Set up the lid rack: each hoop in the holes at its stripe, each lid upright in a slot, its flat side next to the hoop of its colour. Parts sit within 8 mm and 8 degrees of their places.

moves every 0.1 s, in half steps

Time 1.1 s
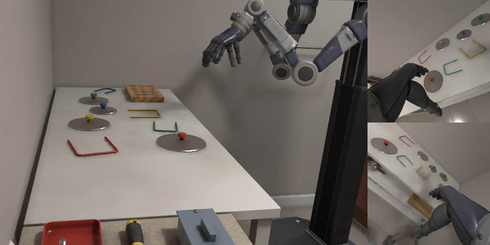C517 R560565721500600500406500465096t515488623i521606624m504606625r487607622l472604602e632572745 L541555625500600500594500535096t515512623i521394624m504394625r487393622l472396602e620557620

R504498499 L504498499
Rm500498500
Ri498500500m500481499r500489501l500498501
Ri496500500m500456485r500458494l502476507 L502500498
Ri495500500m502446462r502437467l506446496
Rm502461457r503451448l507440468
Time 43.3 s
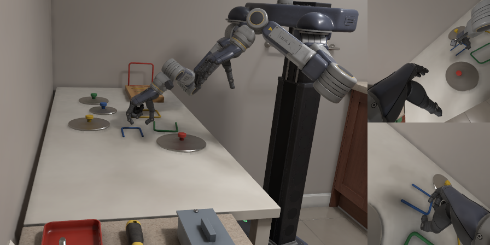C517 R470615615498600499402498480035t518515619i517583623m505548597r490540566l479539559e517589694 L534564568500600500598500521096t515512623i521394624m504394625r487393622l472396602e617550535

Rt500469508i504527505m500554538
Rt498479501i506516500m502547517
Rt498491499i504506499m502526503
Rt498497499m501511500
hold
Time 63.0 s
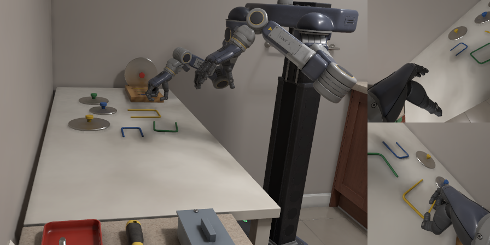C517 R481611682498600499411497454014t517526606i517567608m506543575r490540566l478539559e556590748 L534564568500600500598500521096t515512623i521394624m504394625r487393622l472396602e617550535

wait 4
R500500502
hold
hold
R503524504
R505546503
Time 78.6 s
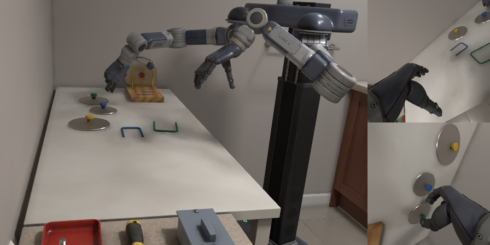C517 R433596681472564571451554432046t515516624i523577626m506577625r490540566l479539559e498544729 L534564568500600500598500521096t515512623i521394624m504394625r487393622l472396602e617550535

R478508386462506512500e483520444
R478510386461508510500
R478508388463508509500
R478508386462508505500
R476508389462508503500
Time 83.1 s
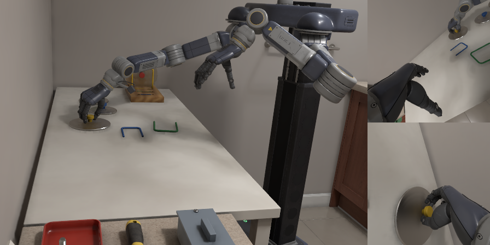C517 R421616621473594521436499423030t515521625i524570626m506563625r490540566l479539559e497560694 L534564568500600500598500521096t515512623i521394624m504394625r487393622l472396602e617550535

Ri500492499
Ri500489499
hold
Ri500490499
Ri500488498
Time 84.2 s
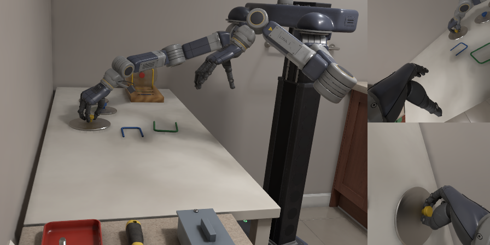C517 R421616621473594521436499423021t516523625i524556626m507562625r490540565l479539558e497560694 L534564568500600500598500521096t515512623i521394624m504394625r487393622l472396602e617550535

R501502506r500500497
R501490506i498489497m499491497r500500497l501501498
R501472506i498490497r500500497l500500498
R503450504t501517496i498491497m500493498r500500497l500500498e491474506
R502438502t501515496i498493497m500494497r500500497l500500498e489468504
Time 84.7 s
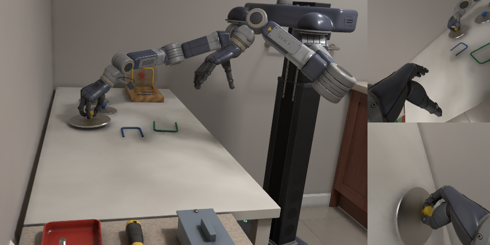C517 R421611622474594522436500423019t515524625i524555626m506561625r490540560l479539555e496557696 L533564568500600500598500521096t515512623i521394624m504394625r487393622l472396602e617550535

R502438500m500493497l500501498
R502448502t501517496i498492497m500492497r500501498l500501498
R502468502t501519495i498491496m500491496r500501498
Rl500501499
Rr500501499l500501499
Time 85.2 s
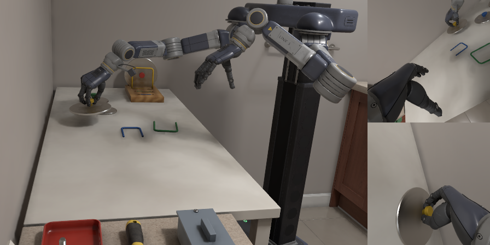C517 R421600622474594522436500423018t515525624i523555625m506561625r490541557l478541552e494553696 L534564568500600500598500521096t515512623i521394624m504394625r487393622l472396602e617550535

hold
R505496505502498500500
R509488525508494498500r499501499
R516476548513490495500
R524470573523486491500
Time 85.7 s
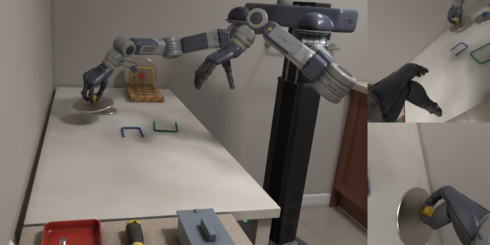C517 R423597629475593527441508420018t515525624i523555625m506561625r490542556l478541551e494552700 L534564568500600500598500521096t515512623i521394624m504394625r487393622l472396602e617550535

R528468592528482488500e496472552
R533470604532478488500
R536476609536478487500
R536482611538478486500
R536486613538476486500
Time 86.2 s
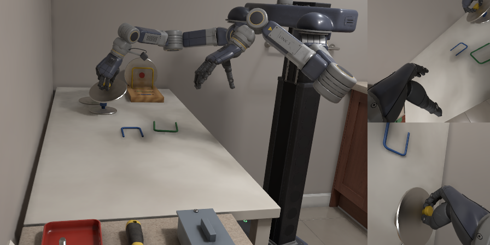C517 R432591659476583551460540417018t515525624i523555625m506561625r490542556l478541551e495546717 L534564568500600500598500521096t515512623i521394624m504394625r487393622l472396602e617550535

R537490615538476484500e510474553
R537492615538476484500e515476554
R537492615538478486500e519478555
R539494615538478486500i498491497m500490495r500501500e521480553
R539494615538476484500e525478554
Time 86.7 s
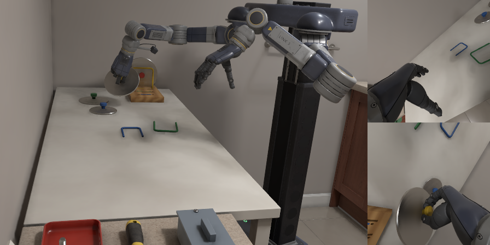C517 R442589691472564572485571431018t515525624i523555625m506562625r490542556l478541551e500540733 L534564568500600500598500521096t515512623i521394624m504394625r487393622l472396602e617550535

R539494615538476484500
R537494615538478486500
R539496615538478486500
R539498615538478486500e539476552
R539500615536478487500e543474551
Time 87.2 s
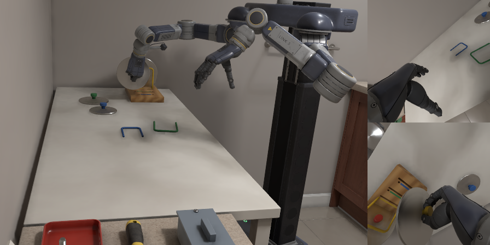C517 R451587723461540583509591460018t515525624i523555625m506562625r490543556l478541551e510534749 L534564568500600500598500521096t515512623i521394624m504394625r487393622l472396602e617550535

R539506615536478487500e549480552
R539510615536478487500e547480544
R537516607534478487500e546482538
R533522597531480490500e545488534
R521524577521488492500e536496526
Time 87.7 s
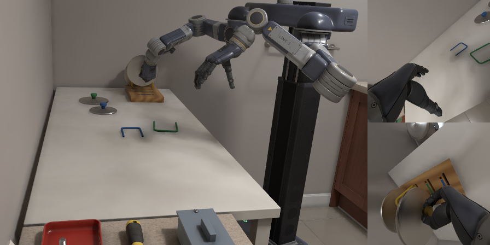C517 R460591753448519583525597493018t515525624i523555625m506562625r490543556l478541551e524529762 L534564569500600500598500521096t515512623i521394624m504394625r487393622l472396602e617550536

R507520558513494495500e519500513
R500518543
R498514531
R499506516500500500500
hold
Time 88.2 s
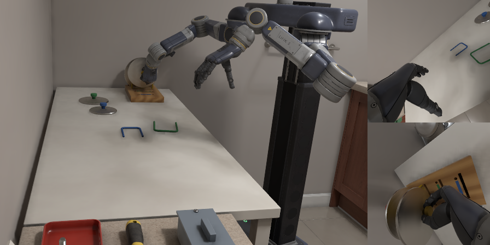C517 R459595762446517583526596497018t515525624i523555625m506562625r490543556l478541551e528530764 L534564569500600500598500521096t515512623i521394624m504394625r487393622l472396602e617550535

hold
hold
Ri499492497m500489495
hold
hold
hold
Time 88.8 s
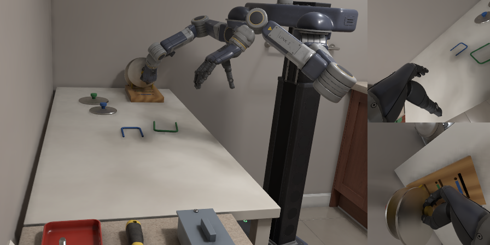C517 R459595762446517583526596497018t515525624i524555625m507562625r490543556l478541551e528530764 L534564569500600500598500521096t515512623i521394624m504394625r487393622l472396602e617550535

hold
R504496497
hold
hold
R502498500
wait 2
R502500500
R502502502
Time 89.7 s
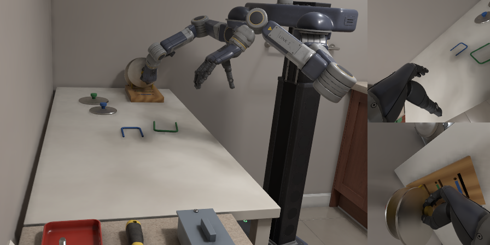C517 R459595761447517583526596497018t515525624i524555625m507562625r490543556l478541551e528530764 L534564569500600500598500521096t515512623i521394624m504394625r487393622l472396602e617550535

R504504501
R504506501498500500500
R502506500
R502506500t503519495
R502508500
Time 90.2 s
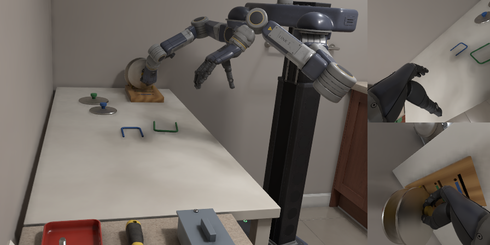C517 R460598762447518583526596496018t516525624i524555625m507561625r490543556l478541551e528531764 L534564569500600500598500521096t515512623i521394624m504394625r487393622l472396602e617550535

R502508500
R502508500
R504506499
R504506499
R502508500
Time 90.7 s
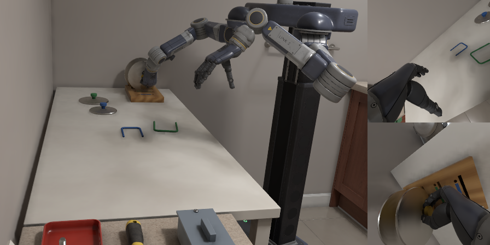C517 R460600762447518583526596496018t516525624i524555625m507561625r490543556l478541551e528533764 L534564569500600500598500521096t515512623i521394624m504394625r487393622l472396602e617550535

R502508500
R502508500
R502506500
R504506499
R504504499m499488494
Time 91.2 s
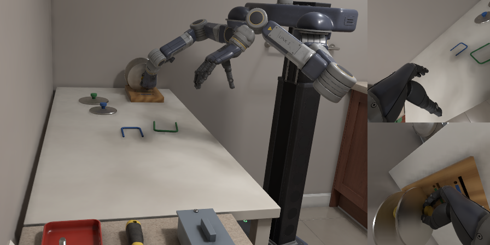C517 R460603762446518583526596496018t516525624i524555625m507561625r490543556l478541551e527534764 L534564569500600500598500521096t515512623i521394624m504394625r487393622l472396602e617550535

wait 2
Rt501510498i499496499m499494497
Rt500501500i500499500m500500501
Rt500499500i500502500m500502500
Rt500498500i500503500m501503500
Rt500497500i500504500m500504500
Rt500493500i501513500m500508500r500499502l500499501
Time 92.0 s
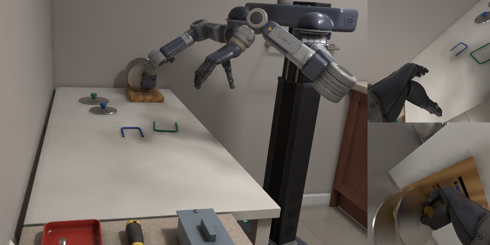C517 R460603761446518583526596496025t516521625i525558626m507565625r490543556l478541551e527535764 L534564568500600500598500521096t515512623i521394624m504394625r487393622l472396602e617550536

Rt500492500i499516500m500508500r500498504l501497503
Rt499496500m500506500r500499503l501498505
Rt499502500r500499506
Rt499505500i500501500l500500503
R504498491t500504500r500499505
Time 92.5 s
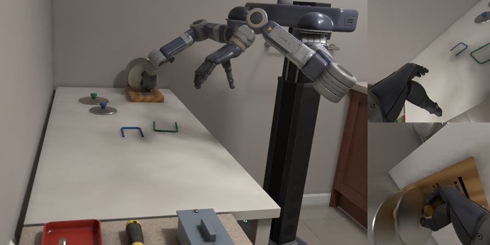C517 R460603761446518583526596496041t515518625i524574626m507573625r490540563l479539556e527535764 L534564568500600500598500521096t515512623i521394624m504394625r487393622l472396602e617550535

R509498472r500500502l500500502
R515492452r500500502
R519482439l501500502
R517468444
R511454463
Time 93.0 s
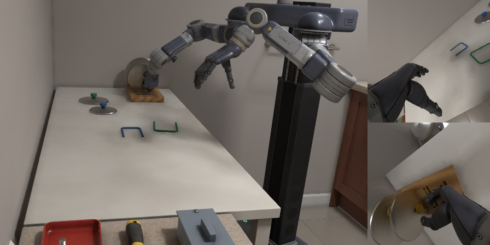C517 R463599749446518582526596496039t515520625i524573626m507573625r490540566l479539559e523535761 L534564568500600500598500521096t515512623i521394624m504394625r487393622l472396602e617550536

R507460482
hold
R502496500
hold
hold
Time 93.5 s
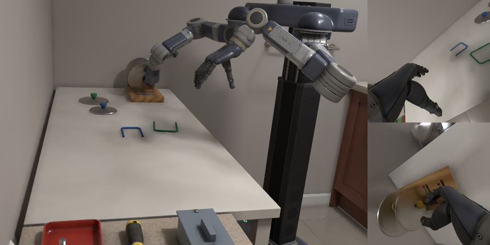C517 R463594747446518583526596496039t515520625i524573626m507573625r490540566l479539559e522533761 L534564568500600500598500521096t515512623i521394624m504394625r487393622l472396602e617550535

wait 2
Rt500497501i499505501m499496498
Rt500487502i497515502m498483487
Rt500477500i494523500m499472468
Rt500474497i493523497m500478459
Rt500481497i494517496m501490466
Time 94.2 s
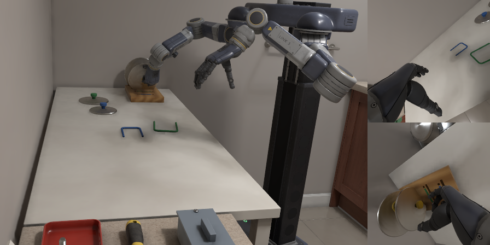C517 R463594747446518583526596496058t515498625i518597626m505545593r490540566l479539559e522533761 L534564568500600500598500521096t515512623i521394624m504394625r487393622l472396602e617550535

Rm501497486
Rm501499494
Rm500500497
hold
hold
hold
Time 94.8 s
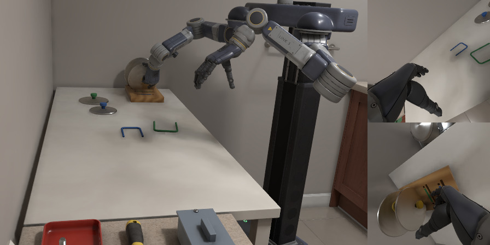C517 R463594747446518583526596496072t515488623i515606623m506543575r490540566l479539559e522533761 L534564568500600500598500521096t515512623i521394624m504394625r487393622l472396602e617550535

B500501501
B502505510
B505513527
B508522545
B510528556
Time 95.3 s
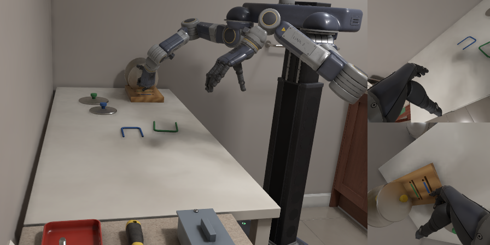C517 R457595725439518577526596499072t515488623i515606623m506543575r490540566l479539559e516533748 L544564555501600499595500531096t515512623i521394624m504394625r487393622l472396602e628550531

B511530559
B511527554
R502500508500500500500 B508521543
B504513526
hold
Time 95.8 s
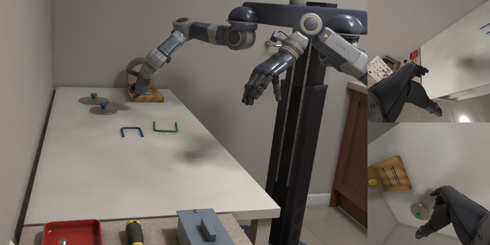C517 R453594687427517566526596504072t515488623i515606623m506543575r490540566l479539559e506532717 L566565532500600500589500546096t515512623i521394624m504394625r487393622l472396602e655550523

hold
hold
hold
hold
hold
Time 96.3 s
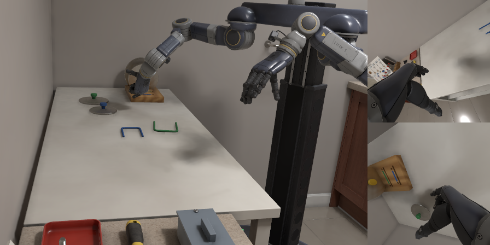C517 R452594689427517566526596503072t515488623i515606623m506543575r490540566l479539559e506533717 L565564534500600500589500545096t515512623i521394624m504394625r487393622l472396602e654550523

hold
hold
hold
hold
hold
hold
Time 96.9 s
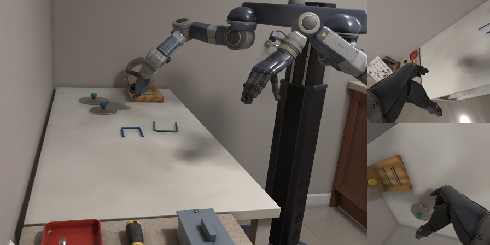C517 R452594689427517566526596503072t515488623i515606623m506543575r490540566l479539559e506533717 L565564534500600500589500545096t515512623i521394624m504394625r487393622l472396602e654550523

hold
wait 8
R504496497500498498500t500503501i500497501
R507484482500492492500t500514502i500485502
R511470465503484483500t500516500i500483498
R518464448505476473500i500487495
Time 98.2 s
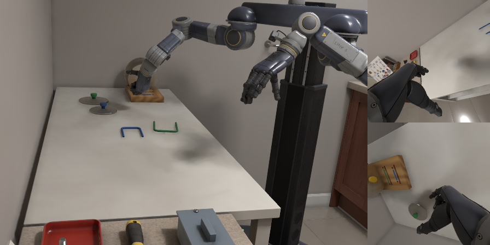C517 R453591684424522562532594506052t515500625i515591625m506543575r490540566l479539559e505530715 L565564534500600500589500545096t515512623i521394624m504394625r487393622l472396602e654550523

R524468434506470466500t500507494i500488485
R528480427505466462500t501510487i501489485
R532492426506464460500t501510484i502490489
R537504428506464460500t501510488i502490496
R539512429506466460500t501511494i501495499e474494452
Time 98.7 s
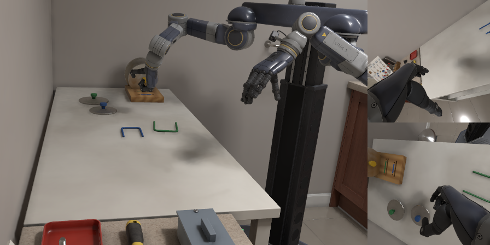C517 R461588664421548538559577526027t516516608i517573607m506543575r490540566l479539559e498527706 L565564534500600500589500545096t515512623i521394624m504394625r487393622l472396602e654550523

R542514433504466460500t501510498i500495500e475480446
R544514434504464460500t500500499m500500499r500500499e477484445
R547516438506464460500t500500499i501495499m500500497r500500498l500501499e479486445
R549516439506464460500t500499500i500499500m501500500r500500499l500500501e482486440
R550510441504464460500t500502501m500500501r500500501l500500501e485494444
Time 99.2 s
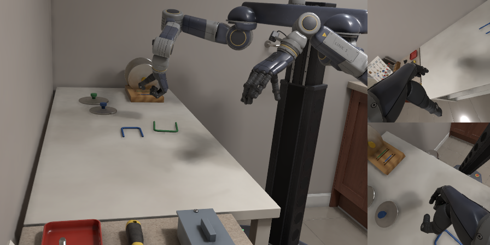C517 R473594644435575516570549552017t517522606i518567607m506543573r490540565l479539559e493522691 L565564534500600500589500545096t515512623i521394624m504394625r487393622l472396602e654550523

R550510443504464460500t500501500i500500501r500500501e487496443
R551510447504466460500t500504499i501495499m500500499r500500499l500500498e490492437
R551510449506466460500t500501500i500499500m500500501r500500499l500500499e492490436
R552512451506464460500t500501500i499502500m500500501r500500501e494496436
R550516453504464460500i499503501r500500501l500500501e494514440
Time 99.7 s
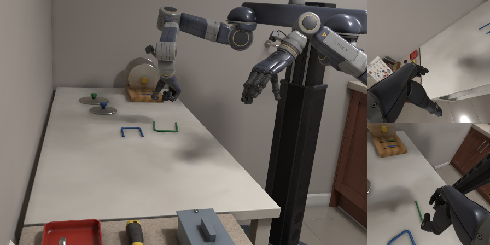C517 R488598629465594504560520577015t517525606i517566607m506543574r490540565l478539559e490520674 L565564533500600500589500545096t515512623i521394624m504394625r487393622l472396602e654550523

R549526458504466460500e495530444
R546534462505468464500e496540450
R535538473504474471500e499542453
R528536478502480477500l501500500
R521532484501484484500
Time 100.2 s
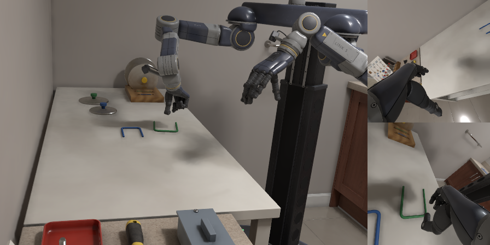C517 R500607619495600502540500592015t517525606i517568608m506543575r490540566l478539560e489530662 L565564533500600500589500545096t515512623i521394624m504394625r487393622l472396602e654550523

R515526491502488487500
R507514496501494494500
R502504502500498498500
hold
R500498502
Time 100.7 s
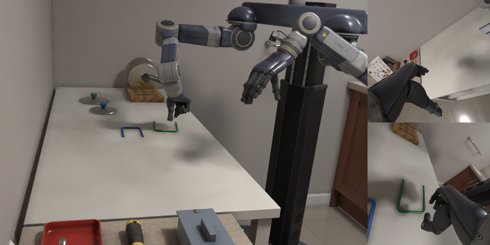C517 R503611617501600503535497594015t517525606i517568608m506543575r490540566l479539559e489534659 L565564533500600500589500545096t515512623i521394624m504394625r487393622l472396602e654550523

R500502502
R500522500
R500544500
R500546502e503520485
R498540502498498502500e502514491
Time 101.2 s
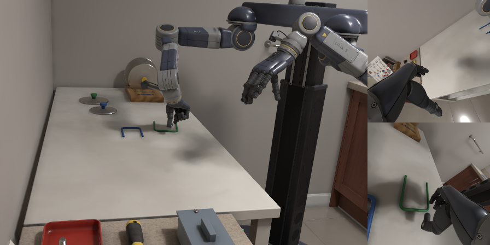C517 R502618617501600503535497594015t517525606i517568608m506543575r490540566l479539559e490537657 L565564533500600500589500545096t515512623i521394624m504394625r487393622l472396602e654550523

R500530502
R502522502
R500516502
R500514502
hold
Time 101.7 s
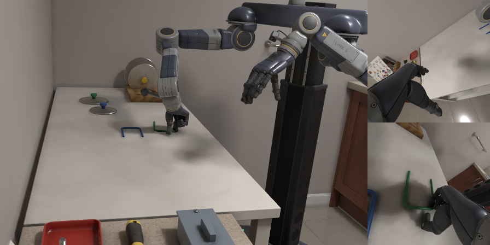C517 R502624617500600503534497594015t517525606i517568607m506543575r490540566l479539559e490541656 L565564533500600500589500545096t515512623i521394624m504394625r487393622l472396602e654550523

hold
hold
Rt501504500i501496500
hold
Ri500495501
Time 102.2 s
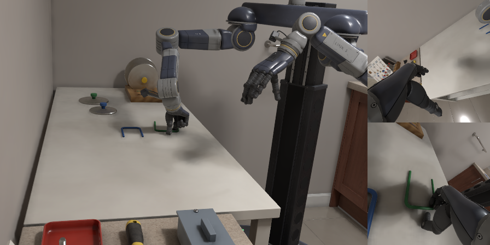C517 R502625617500600502534498594011t517528606i518565607m506543575r490540566l479539559e490541656 L565564533500600500589500545096t515512623i521394624m504394625r487393622l472396602e654550523

Rt500503501i500496501
Ri500496501
Rt500503500i500495500
Rt500503500i500495500
Rt500504500i500495500
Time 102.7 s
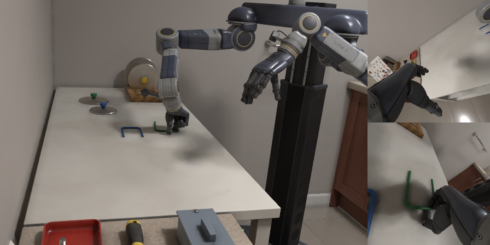C517 R502625617500600502534498594004t517532606i518558607m506543575r490540566l479539559e490541656 L565564533500600500589500545096t515512623i521394624m504394625r487393622l472396602e654550523

Ri500496500
Rt500503500i500496500
Rt500503500i500496500
Rt501505497i501494497m500500498r500500499l500500499
Rt502512493i503488492m500500497r500500497l500500497
